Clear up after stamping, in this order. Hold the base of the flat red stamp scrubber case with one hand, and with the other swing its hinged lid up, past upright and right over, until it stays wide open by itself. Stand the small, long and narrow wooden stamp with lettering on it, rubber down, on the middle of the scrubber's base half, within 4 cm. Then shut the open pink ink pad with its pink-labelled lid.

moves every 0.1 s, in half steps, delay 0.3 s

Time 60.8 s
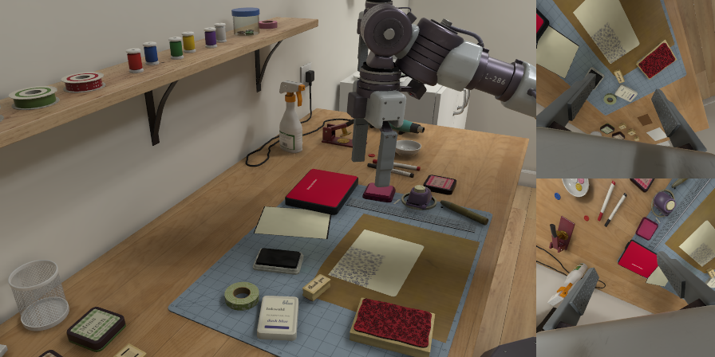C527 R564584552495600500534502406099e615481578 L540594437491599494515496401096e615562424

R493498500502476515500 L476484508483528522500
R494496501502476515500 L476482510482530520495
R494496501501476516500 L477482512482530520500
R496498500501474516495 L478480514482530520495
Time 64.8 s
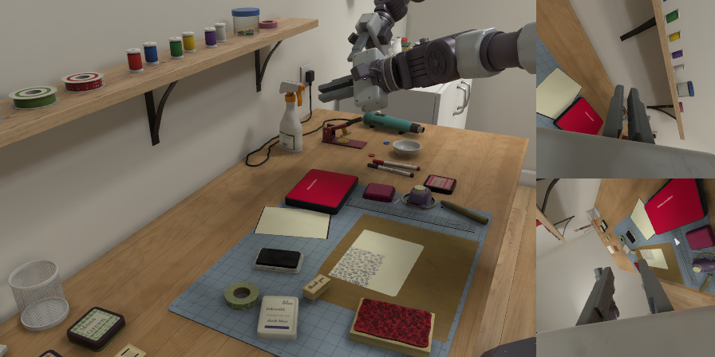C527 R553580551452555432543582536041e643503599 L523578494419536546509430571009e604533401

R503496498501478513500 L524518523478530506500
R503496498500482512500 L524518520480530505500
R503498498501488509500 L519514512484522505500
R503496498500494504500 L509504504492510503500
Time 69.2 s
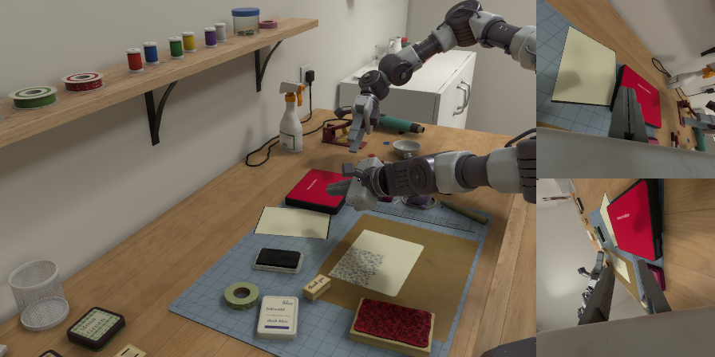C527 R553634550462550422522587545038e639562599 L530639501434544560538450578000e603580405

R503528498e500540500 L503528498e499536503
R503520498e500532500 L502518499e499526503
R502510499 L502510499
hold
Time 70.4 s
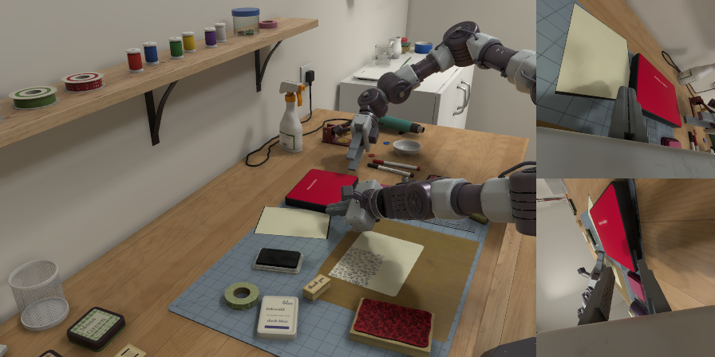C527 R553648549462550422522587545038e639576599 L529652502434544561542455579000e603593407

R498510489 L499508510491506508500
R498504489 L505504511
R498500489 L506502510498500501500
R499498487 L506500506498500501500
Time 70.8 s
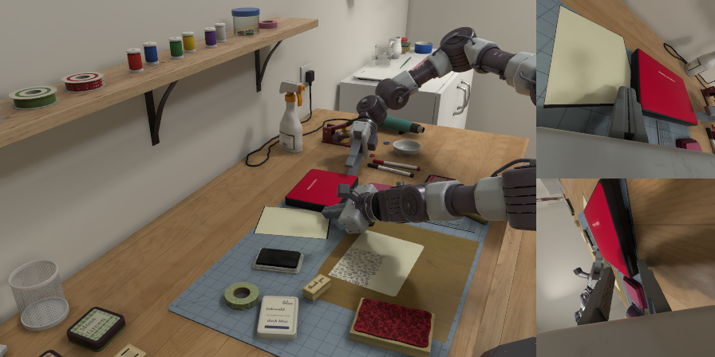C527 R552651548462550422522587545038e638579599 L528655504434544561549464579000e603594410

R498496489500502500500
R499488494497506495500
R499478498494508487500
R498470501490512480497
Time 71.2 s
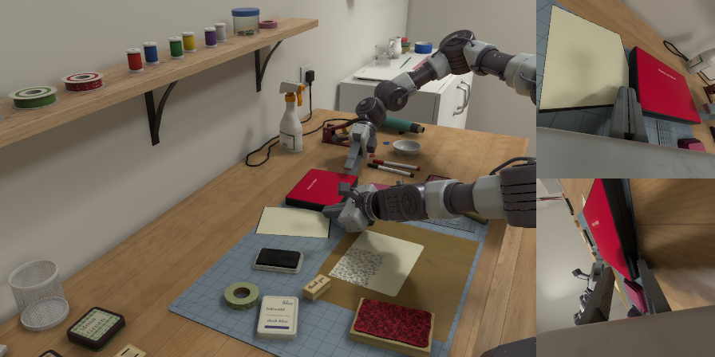C527 R551652545461550422522587545038e637581599 L528655506434544561551467580000e603594412

R496468500487516475500
R492470498486520473500
R488472496486520473500 L506498501498502501500
R488478496485520476500 L507488500491506508500
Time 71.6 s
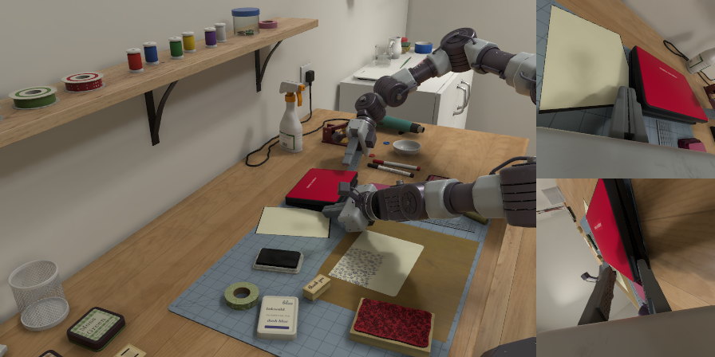C527 R550648545461550423535586538036e638579599 L528655506434544561551467580000e603594412

R488480496487520480500 L513478502484512517500
R492482498491516485500 L516476511478518521500e499482506
R494484499491512489500 L520482521476522522500e499494510
R496488498493510493500 L521494527478522521500e499510514
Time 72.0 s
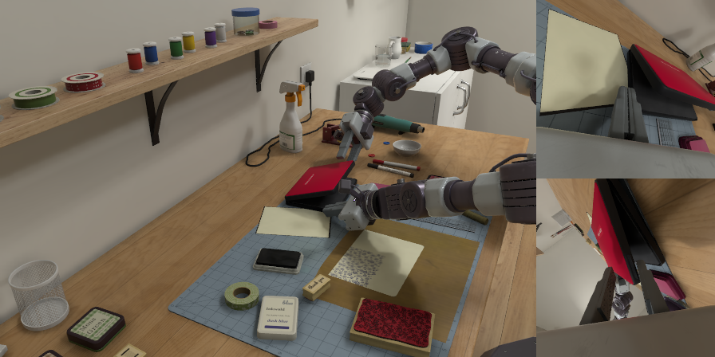C527 R547642545459550424557580521035e638578599 L529653507434544561556475579000e602591413

R496492498496508493500 L517504524482520520500e502508515
R497490499496508493500 L512510516488514515500e502510515
R497492499494506494500 L505510504
R500494500496504498500 L503508501
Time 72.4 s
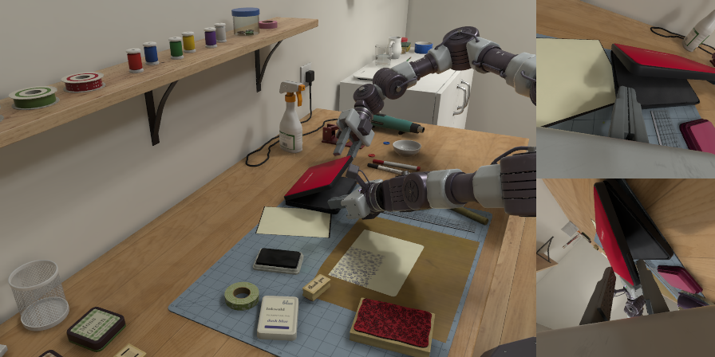C527 R545640545457549424563577513035e639578599 L533652511436544563568495573000e602590413

hold
hold
R502500499 L502508499
R500498500499502498500
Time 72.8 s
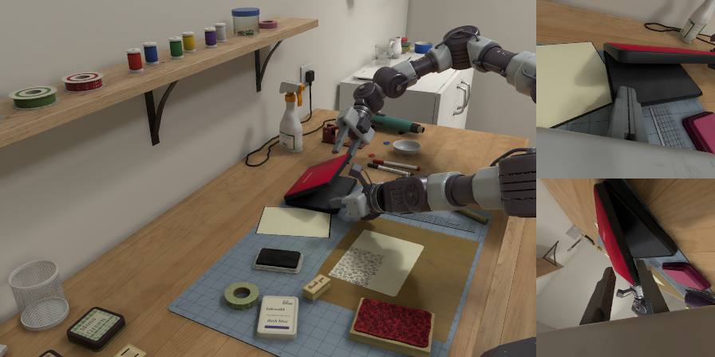C527 R545639545455548425566575509035e639578599 L533653513437543564571501570000e602591415

R491488505494506490500
R482476513487514482500
R479472515482520478500
R481474514480524479497
R481476512480524479500
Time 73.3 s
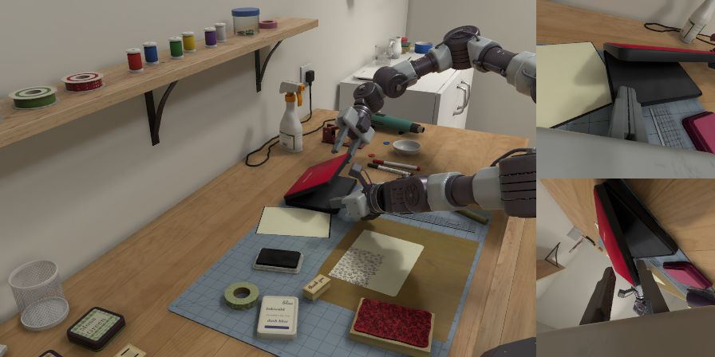C527 R543638546455548424570572504035e638579599 L533653513437543565572501570000e602591415

R480476513481524481496
R478480514480526482500
R475482513478526480500
R472484512478524480500
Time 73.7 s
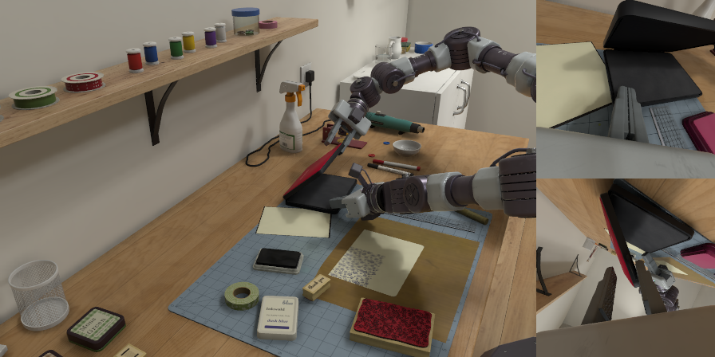C527 R539632549450544426579559482030e639578599 L533653513437543565572501570000e602592415

R471486513478524480500
R470488512477526481500
R470492512478526483500
R470494509478524483500
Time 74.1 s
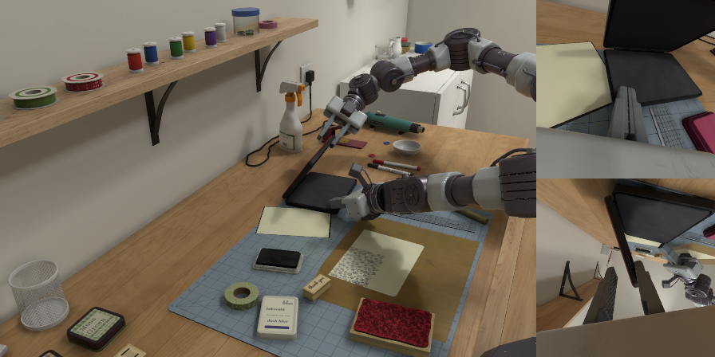C527 R534629552443541429581545462029e638579599 L533653513437543565572501570000e602591415

R469494510475522482500
R469498510475522482500
R467500511477524481500
R467504511477524479500
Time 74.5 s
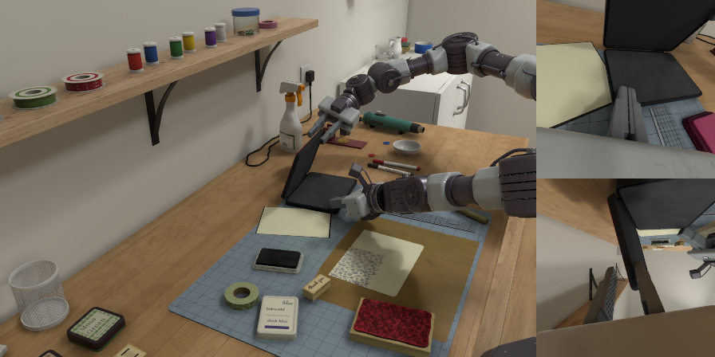C527 R526628555435538434576523439029e636583599 L533653513437543565572501570000e602591415

R468504513477522479503
R470506512476522480500
R473508510477522481500
R473510510477522481500
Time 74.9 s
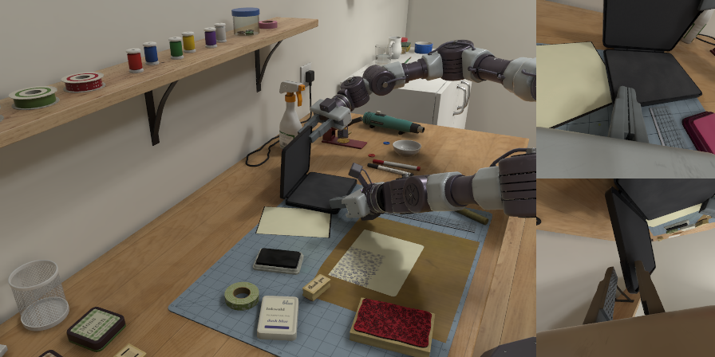C527 R519628557430536438567504426029e634587598 L533653513437543565572501570000e602591415

R476510508475522482504
R478510506475522482500
R478512506475524482500
R479512508475524482500
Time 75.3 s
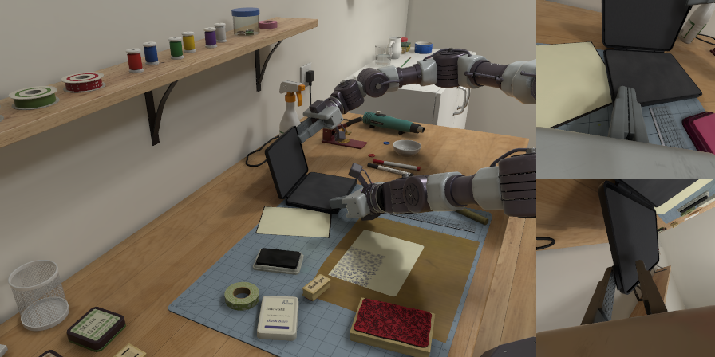C527 R512630560426536444552478417034e630593596 L533653513437543565572501570000e602591415

R483512506475522482503
R483512506473520484500
R484512505473520484500
R484514505473522484500
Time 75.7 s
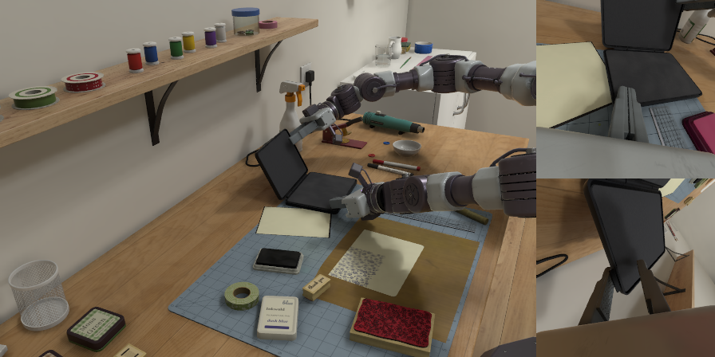C527 R507633562421536450533457416038e627596594 L533653513437543565572501570000e602591415

R484516505475524482500
R484518505477522481500
R485520507477522481503
R485520507477522481500
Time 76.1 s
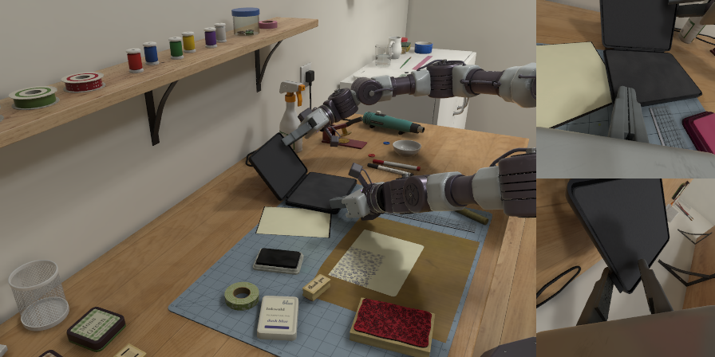C527 R504636563419536455517440422040e626599593 L533653513437543564572501570000e602591415

R488520507476524480500
R491520505477524481500
R494520506477524481500
R495520508477524481500
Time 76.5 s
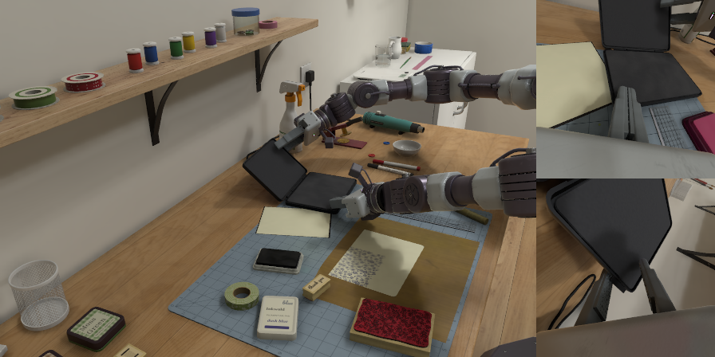C527 R500641565417541463492425434043e622603590 L533653513437543564572501570000e602591415

R496518509475524482500
R499518510476524484500
R499520510478526483500e490506492
R501518509482522485500
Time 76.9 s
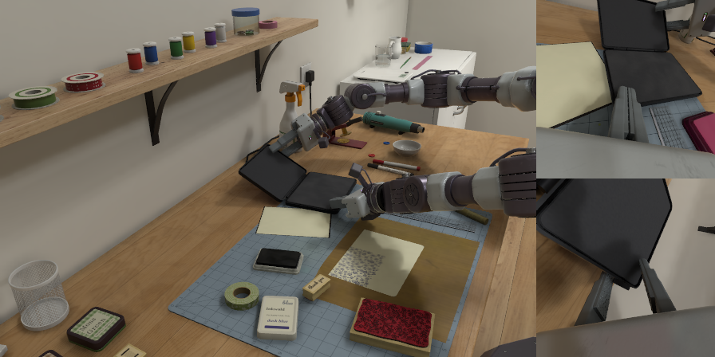C527 R498645567417547470471417451043e620606589 L533653513437543564572501570000e602591415

R503516508484518489500
R507510512490512492500
R512504519
R516498526
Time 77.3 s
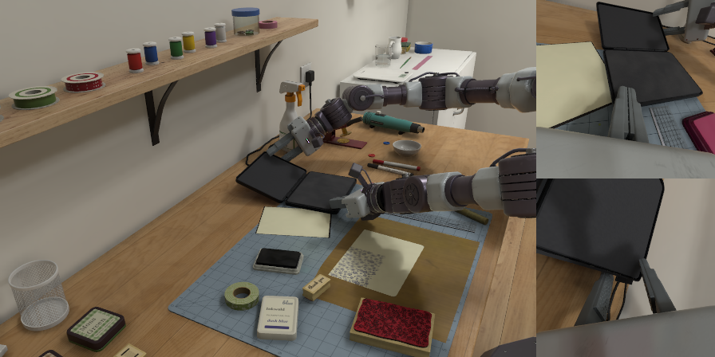C527 R498649569417551476457415469043e619607588 L533653513437543565572501570000e602591415

R517496527
R510494520
hold
hold
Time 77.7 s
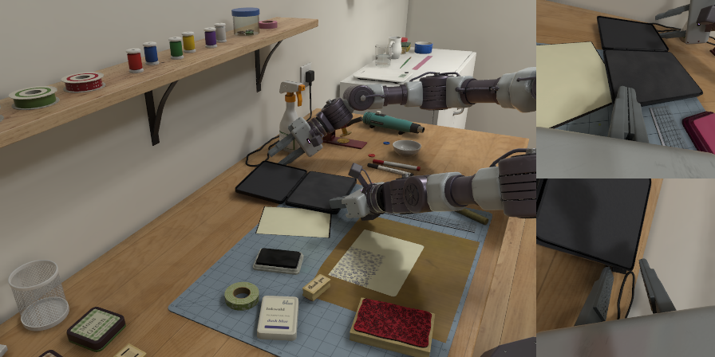C527 R499651573418553478452416475043e621606589 L533653513437543565572501570000e602592415

hold
hold
hold
hold
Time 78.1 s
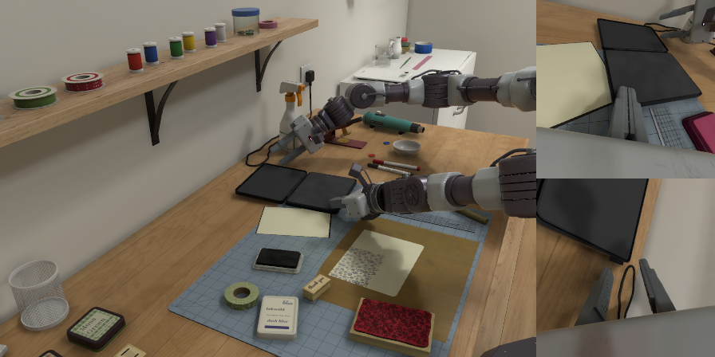C527 R500650575418553478452416475043e622605589 L533653513437543565572501570000e602592415

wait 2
R502496499 L502506499
R502488499e495492496 L502496499e501494506
R502476499e495480496 L502484499e501482506
R502462499e495468496 L503466498e501468506
R503452498e495460496 L505452497e499458503
R504442500e496454498 L503440498e499452503
R504444500e496456498 L502444499e499454503
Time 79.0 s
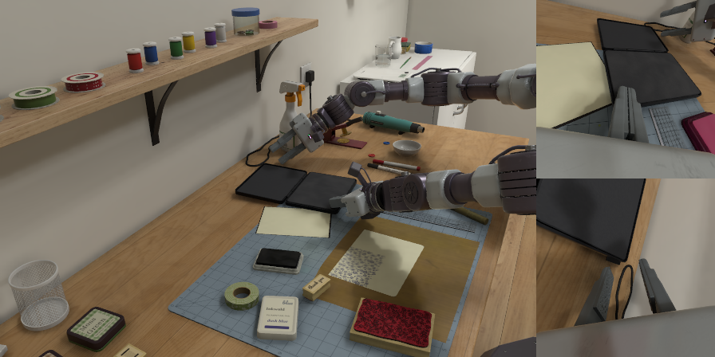C527 R500648576418553478452416475043e622603589 L533652513437544564572500570000e602589415

R503452498e495462496 L502452499e500460504
R502456496e494464494 L502458499e500462504
R503456498e494462494 L502456499e500460504
R504456500e495460496 L503456498e500460504
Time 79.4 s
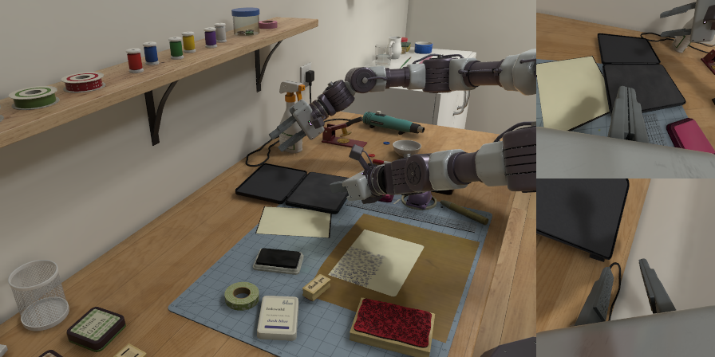C527 R500637576418553478452416475043e622593590 L533641513437543564571500570000e602579415

R503454498e495460496 L503454498e500460504
R503454498e494462494 L503454498e500460504
R503454498e494462494 L502456499e501460506
R503454498e494460494 L502456499e501460506
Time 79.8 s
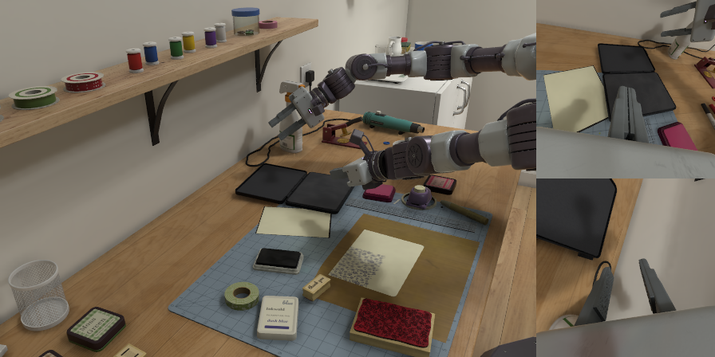C527 R500629576418553478452416475043e622584590 L533632513437544564572500570000e602570415

R504452500e493458497 L503452498e500458504
R504456500e493462497 L503454498e500462504
R503458498e494464494 L503458498e500464504
R503458498e494464494 L503460498e501464506
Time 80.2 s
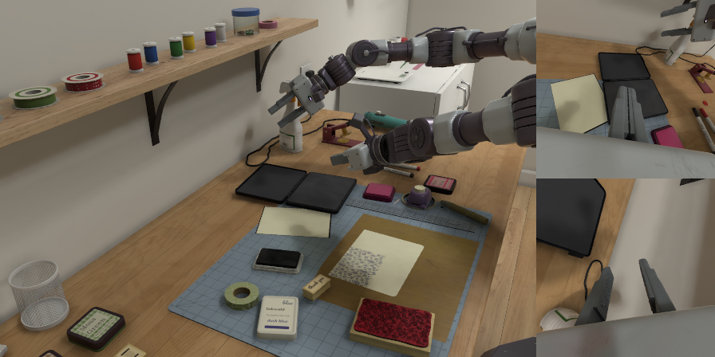C527 R500618575418553478452416475043e622572590 L533621513437544564572500570000e602558415

R502460499e494462494 L502462499e500466507
R503470498e494470494 L502470499e501472509
R503480498e494484494 L503482498
hold
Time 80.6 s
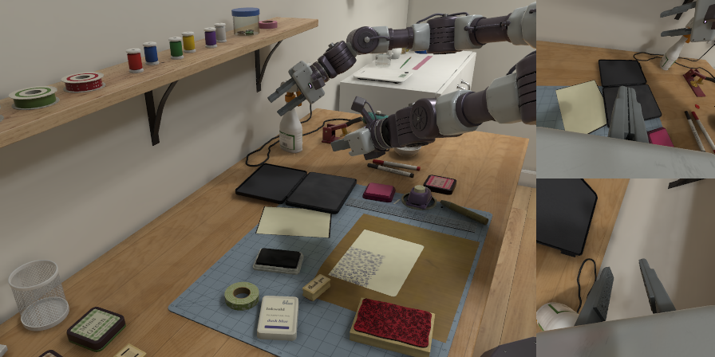C527 R500609576418553478452416475043e622563590 L533613513437544564571500570000e602550415

hold
L502496499
hold
R504496500
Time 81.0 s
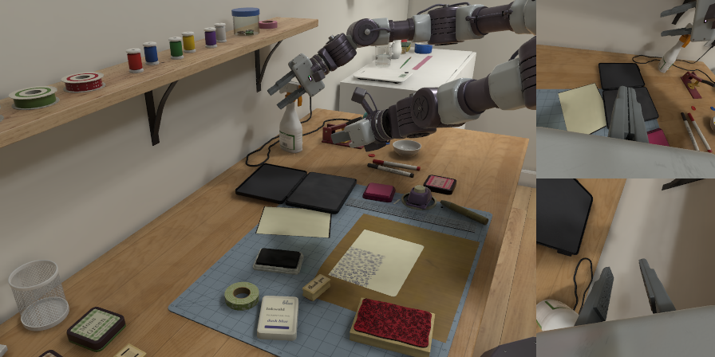C527 R500607575418553478452416475043e622561589 L533610513437544564572500570000e602547415

R506500487503496501500 L502496477500496500500
R510506459508486502500 L499496434500490500500
R514512428514478501503 L497496396500484500500
R517514410520472502500 L497496382500482500500
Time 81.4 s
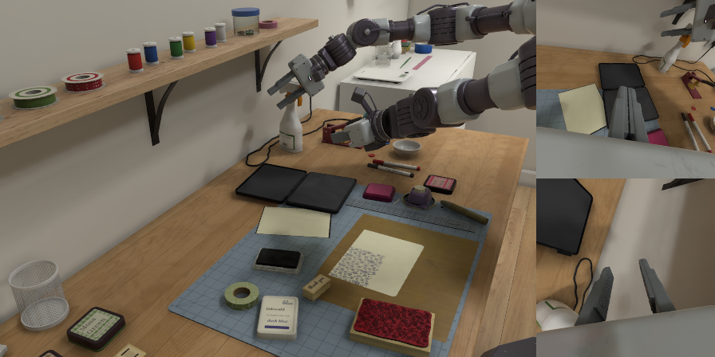C527 R500607575418553478452416475043e622561590 L533610512437544564571500570000e602547414

R518516404523470502504 L499496381500480500500
R518518407522470501500 L498496383500480500500
R518520407522470501500 L498496383500480500500e517486428
R518518407522470501500 L497498382500480500500
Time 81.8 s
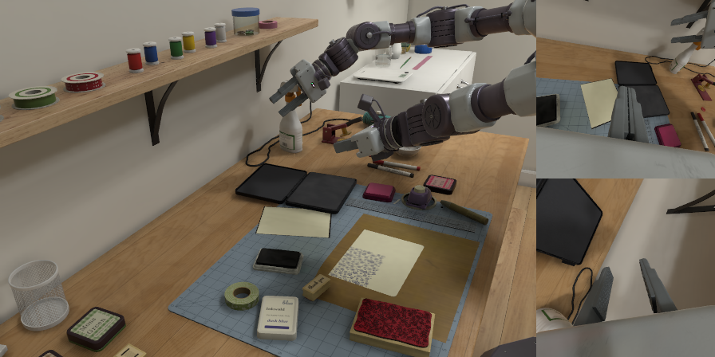C527 R502609563421555472457419460046e621562589 L532609494431544557564500577000e603545401

R518520404522468501500 L497496382500480500500
R519518406522468501503 L497498382500480500500
R518518404522468501504 L497496382500480500500e530490434
R518518407520470502500 L498496383500482500500
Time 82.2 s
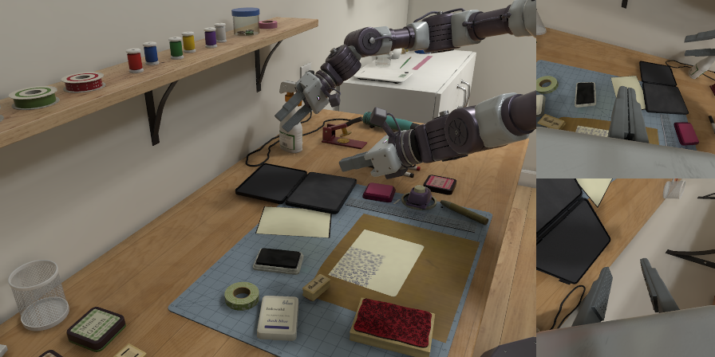C527 R505614543428560464469427439047e617565585 L532609470423544547552500585000e607542384

R519520406520470502500e460512461 L499494381500482500500
R519520409522470501500 L499496381500480500500e539504438
R519520409522470501500 L499496381500480500500
R518520407522468501503 L501498380500480500500e550518436
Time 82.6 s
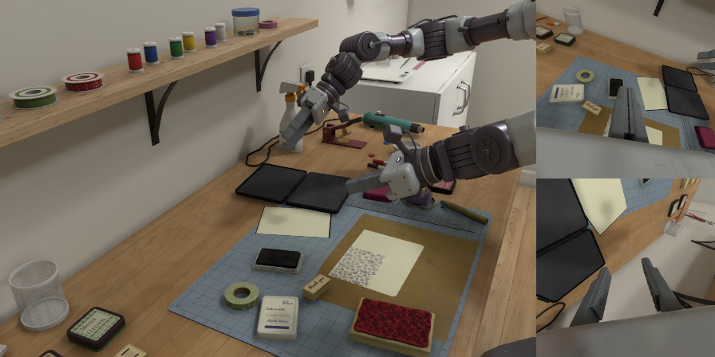C527 R508619523437565458486437423051e610569579 L531608445417544535539500592000e613541369

R520522407523468502504 L501498380500480500500e550520441
R519520409523470502500 L499496381501480502500e547512450
R520518410522470501500 L500494382499480503500e538496462
R518518411522470501500 L500496382498480501500e539498464
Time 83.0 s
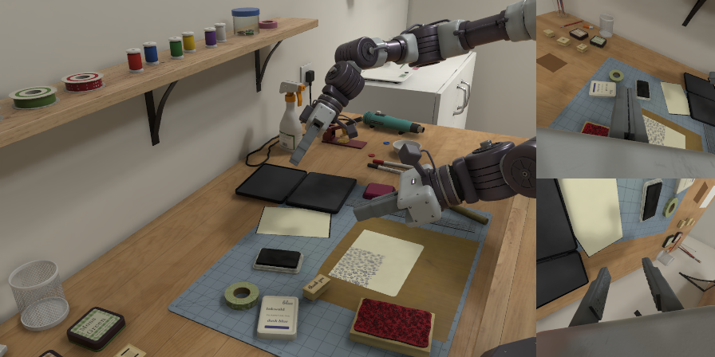C527 R512624504446571456505450413054e602570570 L530608419413544523526500597000e623542356

R520520410522470501500 L501496380500480500500e538500467
R520522410523470500503 L501498380500480500500e538498470
R517516410522470501504 L500492390500482500500e529494478
R519522413522470501500 L502498405500484500500e523500484
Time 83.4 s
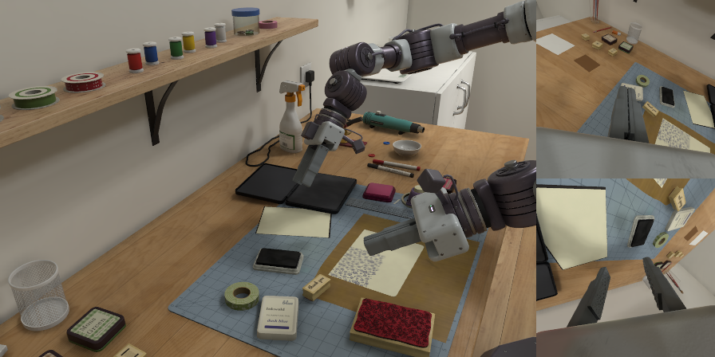C527 R515628485455578457525465410055e593571557 L530607395411544511512500599000e632542346

R519520413523470502500 L502496431500488500500
R517520414523470502500 L503498467
R518520416522470501500
R517520414522470501503
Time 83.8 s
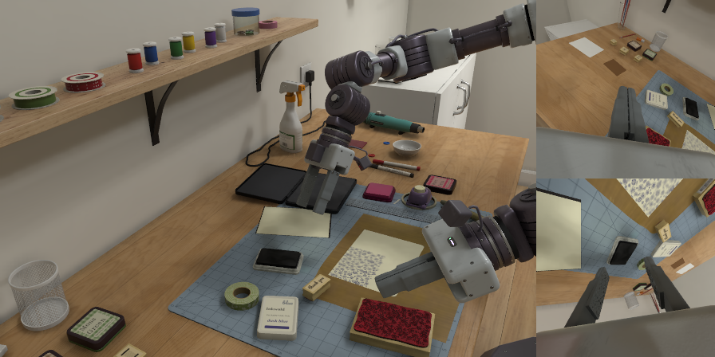C527 R519634463465585462548481414059e583570535 L529607369410544498498500600000e641541339

R517516421520472502500
R515514432517476501500
R513510452513482502500
R506502480
